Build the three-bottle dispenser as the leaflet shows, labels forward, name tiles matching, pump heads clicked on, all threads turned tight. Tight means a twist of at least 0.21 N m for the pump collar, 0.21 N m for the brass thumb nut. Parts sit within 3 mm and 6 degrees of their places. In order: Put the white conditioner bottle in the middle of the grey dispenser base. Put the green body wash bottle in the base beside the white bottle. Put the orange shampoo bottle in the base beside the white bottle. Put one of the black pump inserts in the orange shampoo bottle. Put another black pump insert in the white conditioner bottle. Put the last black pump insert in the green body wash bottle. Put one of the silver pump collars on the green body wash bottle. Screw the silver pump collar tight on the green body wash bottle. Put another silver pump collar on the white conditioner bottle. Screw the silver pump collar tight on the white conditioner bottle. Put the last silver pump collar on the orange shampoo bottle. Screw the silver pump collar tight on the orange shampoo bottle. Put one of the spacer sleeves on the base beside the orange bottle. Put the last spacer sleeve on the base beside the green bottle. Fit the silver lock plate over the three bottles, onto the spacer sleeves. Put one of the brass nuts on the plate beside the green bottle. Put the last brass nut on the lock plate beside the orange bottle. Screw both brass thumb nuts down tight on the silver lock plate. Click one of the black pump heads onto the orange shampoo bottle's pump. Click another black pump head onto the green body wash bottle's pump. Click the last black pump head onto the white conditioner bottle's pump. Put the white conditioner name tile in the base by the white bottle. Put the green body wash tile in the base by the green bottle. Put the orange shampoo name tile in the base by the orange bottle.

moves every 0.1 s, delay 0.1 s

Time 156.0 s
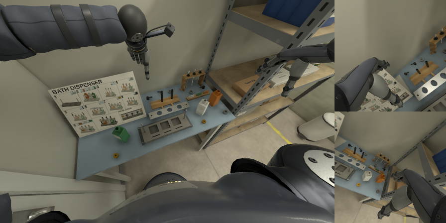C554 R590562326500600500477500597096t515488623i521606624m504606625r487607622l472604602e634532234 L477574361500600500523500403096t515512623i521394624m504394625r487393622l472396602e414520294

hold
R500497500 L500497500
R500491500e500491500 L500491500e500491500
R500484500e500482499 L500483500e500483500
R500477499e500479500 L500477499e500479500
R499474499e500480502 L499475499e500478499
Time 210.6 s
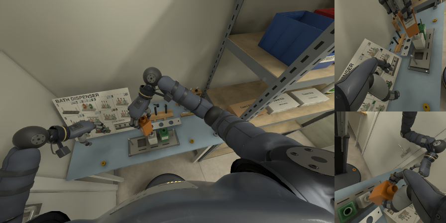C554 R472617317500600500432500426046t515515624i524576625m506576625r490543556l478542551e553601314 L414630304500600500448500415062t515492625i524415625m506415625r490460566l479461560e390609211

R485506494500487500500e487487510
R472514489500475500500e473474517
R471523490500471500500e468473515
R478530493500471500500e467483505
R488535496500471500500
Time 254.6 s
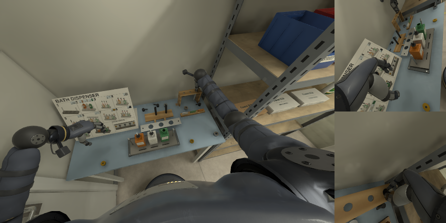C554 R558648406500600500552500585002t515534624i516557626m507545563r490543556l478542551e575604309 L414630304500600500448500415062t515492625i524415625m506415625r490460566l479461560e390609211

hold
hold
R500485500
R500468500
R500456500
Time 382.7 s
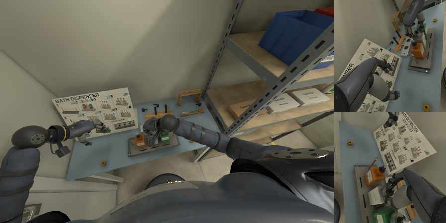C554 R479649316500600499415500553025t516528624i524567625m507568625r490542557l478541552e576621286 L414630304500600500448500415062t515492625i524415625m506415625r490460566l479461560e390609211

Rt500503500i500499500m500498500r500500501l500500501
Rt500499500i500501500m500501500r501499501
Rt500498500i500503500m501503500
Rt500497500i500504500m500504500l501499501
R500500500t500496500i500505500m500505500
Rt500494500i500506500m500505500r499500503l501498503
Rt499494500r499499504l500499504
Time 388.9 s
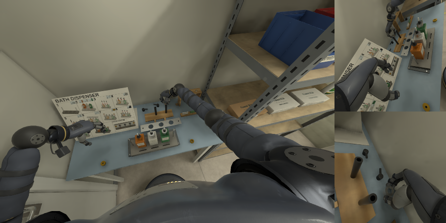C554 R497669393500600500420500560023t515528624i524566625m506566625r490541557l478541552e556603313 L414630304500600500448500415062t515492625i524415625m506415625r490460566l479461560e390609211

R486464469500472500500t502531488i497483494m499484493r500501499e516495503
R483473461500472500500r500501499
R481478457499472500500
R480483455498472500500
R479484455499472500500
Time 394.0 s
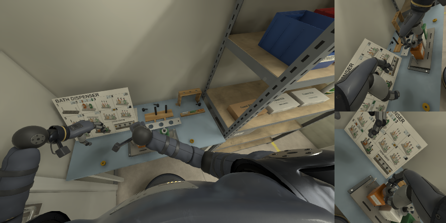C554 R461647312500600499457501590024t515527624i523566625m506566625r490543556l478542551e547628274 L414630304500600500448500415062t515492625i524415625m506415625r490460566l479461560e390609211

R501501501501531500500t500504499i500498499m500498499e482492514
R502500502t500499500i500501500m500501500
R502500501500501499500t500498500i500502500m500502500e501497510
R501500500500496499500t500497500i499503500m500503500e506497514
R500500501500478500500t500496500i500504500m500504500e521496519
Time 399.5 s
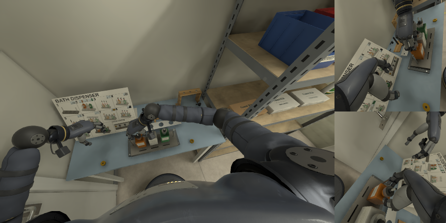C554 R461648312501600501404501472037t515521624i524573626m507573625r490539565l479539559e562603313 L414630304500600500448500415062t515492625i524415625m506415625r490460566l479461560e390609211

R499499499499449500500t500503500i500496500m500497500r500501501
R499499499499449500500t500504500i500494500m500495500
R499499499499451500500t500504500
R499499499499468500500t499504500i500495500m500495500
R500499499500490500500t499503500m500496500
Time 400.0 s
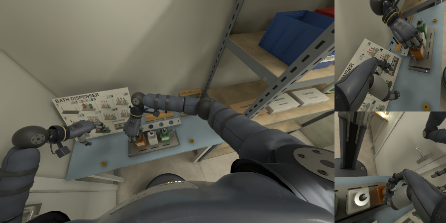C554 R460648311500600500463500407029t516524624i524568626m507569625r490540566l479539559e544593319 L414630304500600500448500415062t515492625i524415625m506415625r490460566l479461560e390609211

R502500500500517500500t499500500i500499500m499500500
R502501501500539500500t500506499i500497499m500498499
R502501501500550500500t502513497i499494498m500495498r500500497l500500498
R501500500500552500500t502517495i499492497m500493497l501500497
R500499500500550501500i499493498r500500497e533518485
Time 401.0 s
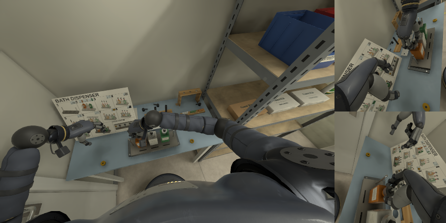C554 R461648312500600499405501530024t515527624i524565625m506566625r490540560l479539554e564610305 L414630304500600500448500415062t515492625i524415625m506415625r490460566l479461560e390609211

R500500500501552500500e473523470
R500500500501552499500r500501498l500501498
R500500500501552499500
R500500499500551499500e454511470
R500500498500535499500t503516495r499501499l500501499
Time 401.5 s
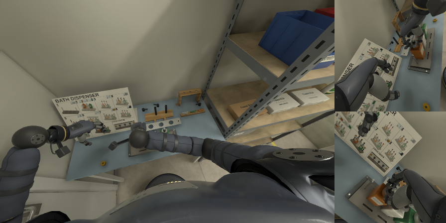C554 R461648312499600499472500596024t515527624i524565625m506566625r491541557l479540552e549623287 L414630304500600500448500415062t515492625i524415625m506415625r490460566l479461560e390609211

R500500499501514498500
R501500500t503512497i498494498m500495498r499501499l500501499
Rt503511497r500502499
hold
hold
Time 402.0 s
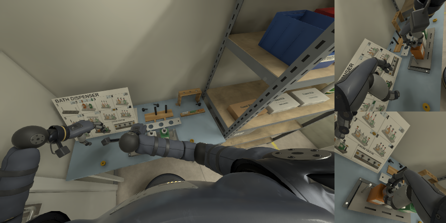C554 R461648312500600500493500600024t516526624i524565625m506566625r490542556l478542551e540624282 L414630304500600500448500415062t515492625i524415625m506415625r490460566l479461560e390609211

Rt502510498i499494499m500496499
R500500500500499500500t501504499i500498499m500498499
R500500500t500499500i500501500m500501500
R500500500500496500500t500498500i500502500m500502500
R500500500500478500500t500497500i500503500m500503500
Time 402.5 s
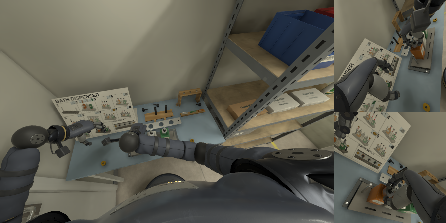C554 R461648312500600500491500600027t516525624i524566625m506567625r490543556l478542551e541624282 L414630304500600500448500415062t515492625i524415625m506415625r490460566l479461560e390609211

R500500500500459500500t500496500i500504500m500504500e538492526
R501499501499450500500t499496500i500505500m500505500r500500503l501498502
R501499501499448500500t499498500r500499504l500498505
R500499501499448501500i500503500r500498507l500499504
R499500500499449501500r500499504l500499506
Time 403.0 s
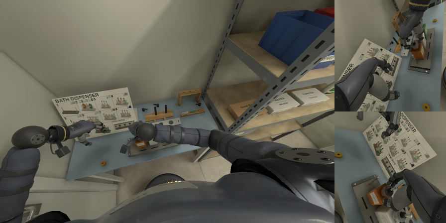C554 R461648312501600500422501563037t516521624i524572625m506573625r490542559l478540554e556619295 L414630304500600500448500415062t515492625i524415625m506415625r490460566l479461560e389609211

R499500499499449501500r500500503
R499499500499449501500r500500502l501499504
R500499501499450501500
R500499501499451501500r500500502
R499499500499450500500r500500502
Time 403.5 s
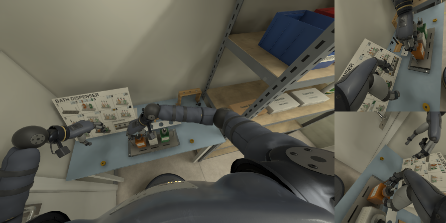C554 R461648312501600501404501472037t515521624i524573625m506573625r490541564l479539559e563602313 L414630304500600500448500415062t515492625i524415625m506415625r490460566l479461560e390609211

R499499499499449500500t500502500i500497500m500497500r500499502
R499499499499448500500t500504500i500495500m500495500
R499499499499451500500i500495500
R499499499499468500500t500503500i500495500m500495500
R500499499500490500500t500503500i500496500m500496500
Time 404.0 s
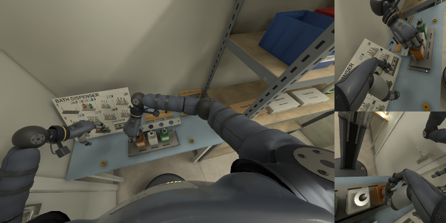C554 R460648311500600500463500407029t516524624i524569625m506569625r490541566l479539559e544593319 L414630304500600500448500415062t515492625i524415625m506415625r490460566l479461560e390609211

R502500500500517500500
R502501501500540500500m500499500
R502500501500550500500t501509498i499496498m500497498r500500498l500501498
R501500500500551500500t502515496i499493498m500494497r500500497l501500497
R500500499500550501500t503516496i499492498m500494497e533519484
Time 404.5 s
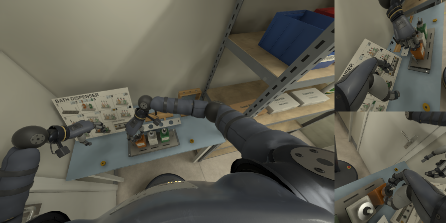C554 R461648312501600500421501439025t514525624i524567625m506565625r490541565l479539558e553597318 L414630304500600500448500415062t515492625i524415625m506415625r490460566l479461560e389609211

R500500499500550501500t503516496i499490498m500494498r500500497l501500497e524526477
R500500500500551500500m500493498r500500497
R500500500501551500500l500500498
R500500500501551500500i498490497r500500497l500500498
R500500500501552500500
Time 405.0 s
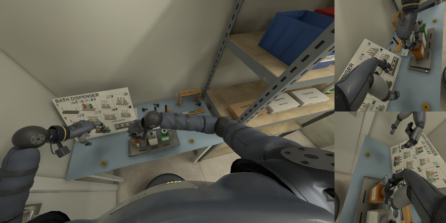C554 R461648312500600500404501530023t514527624i525566626m506564624r490540561l479539555e564609306 L414630304500600500448500415062t515492625i524415625m506415625r490460566l479461560e390609211

R500500500501553500500t504515496m500495498r500501497l500501498e473526466
R500500499501552500500
R500500499501552499500
R500500499500551499500r499501498l500501499e454512470
R500499499500535499500
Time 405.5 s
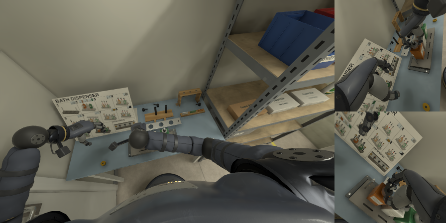C554 R461648312499600499472500596023t515526624i525566625m507564624r491541558l479540552e549623287 L414630304500600500448500415062t515492625i524415625m506415625r490460566l479461560e390609211

R500499499501514499500
Rt503511498i498492498m500497500r500501499l500501499
hold
R501500500
hold
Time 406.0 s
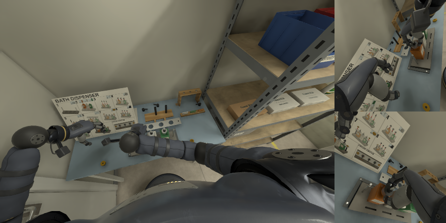C554 R461648311499600500493500600024t516526624i524566625m507564625r490542556l478542551e540624283 L414630304500600500448500415062t515492625i524415625m506415625r490460566l479461560e389609211

Rt502510498i499493498m500498499
Rt501504499i499497499m500499499
R500500500500499500500t500499500i500501500m500501500
Rt500498500i500502500m500502500
R501500500500498500500t500497500i500503500m500503500
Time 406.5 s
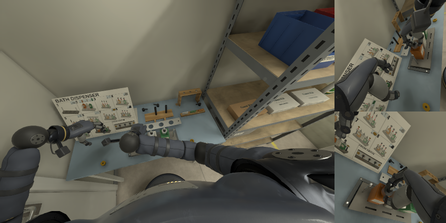C554 R461648311500600500492500600026t516525624i524568626m506565625r490543556l478542551e541624283 L414630304500600500448500415062t515492625i524415625m506415625r490460566l479461560e390609211

R500500500500482500500t500496500i500504500m500504500
R499500501500462499500t500496500i500505500m500507500r500500503l500499503
R500500501500451500500r500499504e541486532
R501500501499448500500r500498507l501498506
R501499500499448500500i499500500l500499504
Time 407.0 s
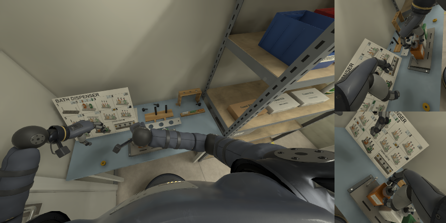C554 R461649312501600501439500579037t515520624i524573626m507572625r490542559l478541553e552621291 L414630304500600500448500415062t515492625i524415625m506415625r490460566l479461560e390609211

R499499499499449501500r500500504l500500503
R499499500499449501500r500500502l500500502
R499499501499449501500r500500502
R499499501499450501500
R500499501499451501500r500500502l501500501
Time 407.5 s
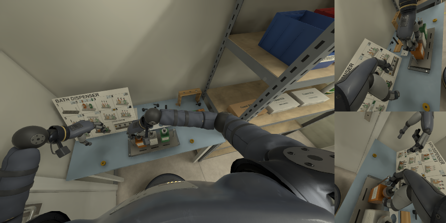C554 R461649312501600501400501494038t515520624i523573626m507573625r490541565l478540558e564606310 L414630304500600500448500415062t515492625i524415625m506415625r490460566l479461560e390609211

R499499500499450500500
R499499499499449500500t500502500i500498500m500499500l501499501
R499499499499449500500t500505500i500494500m500496500
R499499499499449500500
R499499499499463500500t499504500i500494500m500495500
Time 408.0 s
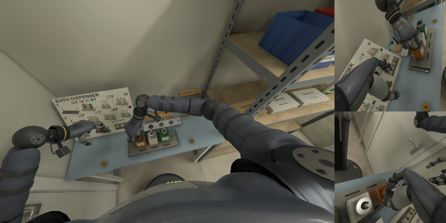C554 R461648312500600501447501415032t516523624i523570626m507571625r490541566l479539559e550594319 L414630304500600500448500415062t515492625i524415625m506415625r490460566l479461560e390609211

Rt499504500m500495500
R501500500500512500500t500504500
R501500500500536500500t500504499i500497499m500499499r500500499
R502500500500548500500t501511497i499495498m499497498r500500497l500501498
R502500501500551500500t502517495i499492497m499493497l500500497
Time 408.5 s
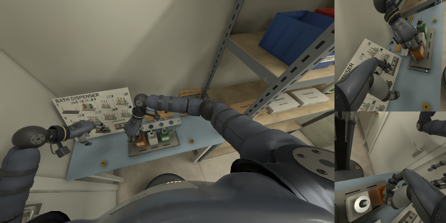C554 R461648311501600500437501422026t515525624i524565625m507568625r490541566l479539559e548594319 L414630304500600500448500415062t515492625i524415625m506415625r490460566l479461560e390609211

R500500500500551501500i499493498r500500497e535517487
R499500499500550501500i499492498m500491497r500500497l501500498e526525479
R500500499500550500500t503515496r500500497l501501498
R501500500501551500500r500500497l501501498e506530470
R501499501501552500500r500500497l500500498
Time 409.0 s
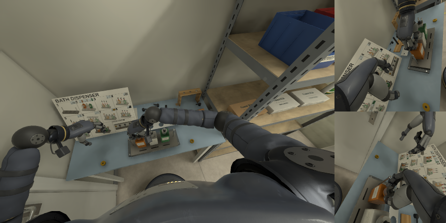C554 R461649312501600499400501507024t515527624i523564625m506568625r490541561l479540555e564605311 L414630304500600500448500415062t515492625i524415625m506415625r490460566l479461560e390609211

R500500500501552500500l500500498
R500500500501552500500r500501497l500500498e474526469
R500500499501552499500
R500500499501552499500e459518469
R500500499501552499500r499501499l500501499
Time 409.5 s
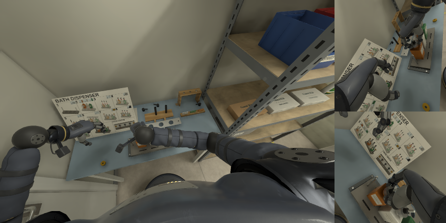C554 R461649312499600499450500587024t515527624i523564625m506567625r490541557l479540552e555620293 L414630304500600500448500415062t515492625i524415625m506415625r490460566l479461560e390609211

R500500499501539499500
R500499498500517499500
R501500499500504499500r500501499l500501499
hold
R501500500
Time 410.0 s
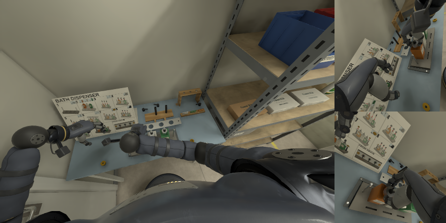C554 R461649311500600500493500600024t515527624i523564625m506567625r490542556l478541551e541624283 L414630304500600500448500415062t515492625i524415625m506415625r490460566l479461560e390609211

hold
hold
Rt502511497i499495499m500494498
Rt500503500i500499500m500498500
Rt500499500i500501500m500501500
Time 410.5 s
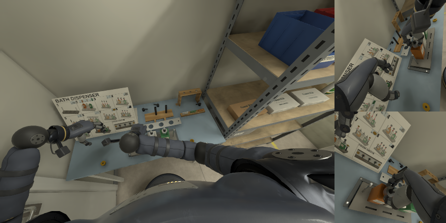C554 R461649311500600500493500600024t515526624i523565625m506567625r490543556l478542551e541624283 L414630304500600500448500415062t515492625i524415625m506415625r490460566l479461560e390609211

Rt500498500i500502500m500502500
Rt500497500i500504500m500504500
Rt500497500i500504500m500504500
Rm500502500
hold
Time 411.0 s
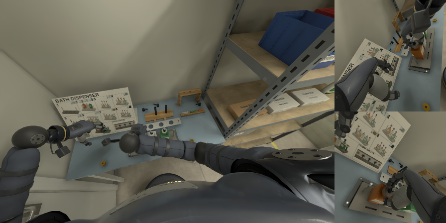C554 R461649311500600500493500600033t515522624i524569625m506572625r490543556l478542551e541624283 L414630304500600500448500415062t515492625i524415625m506415625r490460566l479461560e390609211

hold
hold
R500500500500494500500
R499500501500473500500e524495519
R500500501500459500500t500506500i500496500m500496500r500498510l501497509
R502499501500471500500t500513500i500489500m500489500
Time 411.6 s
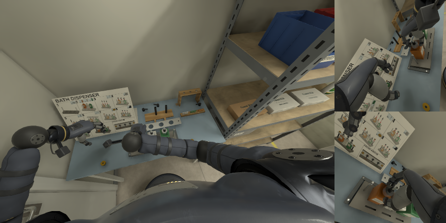C554 R461649312500600500475500597034t515522624i524570625m506572625r490543556l478542551e546623287 L414630304500600500448501415062t515492625i524415625m506415625r490460566l479461560e390609211

Rt500512500m500489500
R499500499t501505498i499499499m500500499
Rt502517494i498495497m499497497r500500498l500501498
Rt503527489i498490495m499492495r500500497l501500497
Rt503527490i498486495m499489495
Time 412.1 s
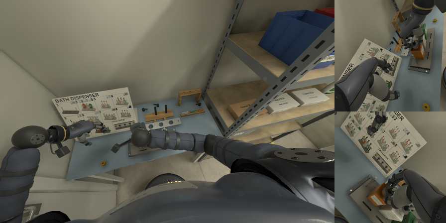C554 R461649312500600500452500587025t515527624i524567625m506568625r490541566l479539559e552621291 L414630304500600500448500415062t515492625i524415625m506415625r490460566l479461560e390609211

Rt503527490i498483495m500486495r500500497l501500497
Rr500500497
Rl500500497
Rr500500497l500500498
hold
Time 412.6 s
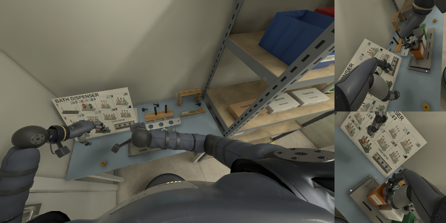C554 R461649311500600500452500588023t515529624i524567625m506567625r490540561l479539555e551621291 L414630304500600500448500415062t515492625i524415625m506415625r490460566l479461560e390609211

Rr500501497l500501498
R501499500500501500500
R500499500500505500500
R500500500500509500500r500501498l500501499
R500500500500510500500
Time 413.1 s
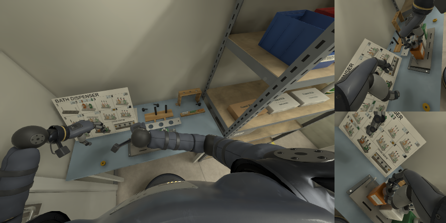C554 R461648311500600500455500589023t515529624i524566625m506567625r490541557l479540552e551622290 L414630304500600500448500415062t515492625i524415625m506415625r490460566l479461560e390609211

R500500499500511500500
R500500499500511500500r499501499l500501499
R501500500500511500500
R501500500500511500500e491500496
R500500500500511500500
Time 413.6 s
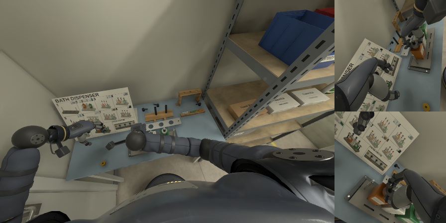C554 R461649311500600500474500596023t515529624i524566625m506567625r490543556l478541551e546623286 L414630304500600500448500415062t515492625i524415625m506415625r490460566l479461560e390609211

R500499500500511500500
R500499499500510500500t504529488i497483494m499486494
R500500500500506500500t505530488m499485494
hold
Rt507530488m500485494
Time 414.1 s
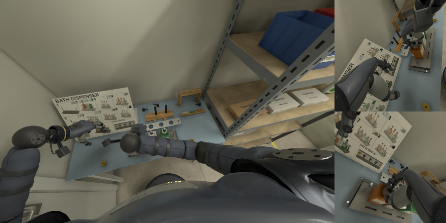C554 R461649311500600500491500600022t513529624i524566625m505567625r490543556l478542551e541624283 L414630304500600500448500415062t515492625i524415625m506415625r490460566l479461560e390609211

hold
Rt505522493i498488497m500489496
Rt501507498i499496499m500497499
Rt499499500i500501500m500501500
Rt499498500i500502500m500502500
Rt500497500i500503500m500503500
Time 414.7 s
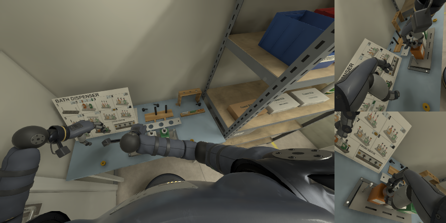C554 R461649311500600500491500600026t513527624i524567625m506568625r490543556l478542551e541624283 L414630304500600500448500415062t515492625i524415625m506415625r490460566l479461560e390609211

Rt500496500i500504500m500504500
Rt501494500i500505500m500505500r500499502l500499501
Rt502496500i500503500m500502500r500498506l501498505
Rr500499505l500499504
Rr500499507l501499506
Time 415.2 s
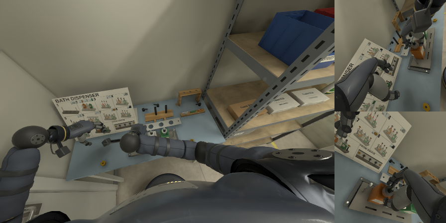C554 R461649311500600500491500600037t514521624i524573625m506573625r490541559l478540553e541624283 L414630304500600500448500415062t515492625i524415625m506415625r490460566l479461560e390609211

R501500500500495500500
R500500500500475500500m501500500r500499504l501499504
R500499500500460500500t500504500i500495500m501496500r500500503e535491526
R501499501500472500500t500511500i500488500m500489500
R501500501500490500500i500488500m500489500r500500501
